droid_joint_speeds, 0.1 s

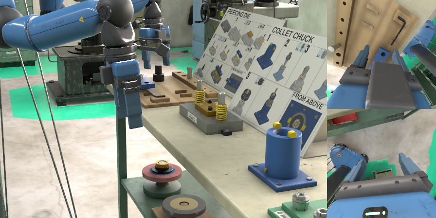R joints 8 20 88 1 -100 132, 574 -283 139, 13 -1 -99, 64 -76 9, 94. L joints 37 -7 114 5 -103 -69, 346 396 101, 10 -3 -99, -53 -85 -3, 68. Torso joints 830. Base. Camera 1061 -1270 489, -37 88 -29, 92 38 0

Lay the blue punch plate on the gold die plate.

[0.00, 0.00, 0.01, 0.00, 0.00, 0.00, 0.00, 0.65, -0.07, -0.08, -0.12, 0.01, -1.24, 0.28, 0.000, 0.000, 0.000, 0.00]
